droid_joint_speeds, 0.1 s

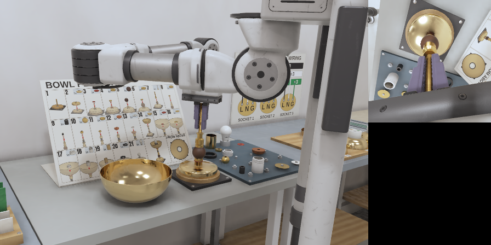R joints -6 88 85 131 88 95 150, 427 -310 160, 0 0 -100, 100 -8 0, 9. Torso joints 649. Base. Camera 179 738 425, 27 -93 -23, -96 -28 4

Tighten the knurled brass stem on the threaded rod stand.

[0.00, -0.01, -0.02, 0.00, 0.00, 0.03, 0.41, 0.78, -0.006, 0.000, 0.000, 0.00]
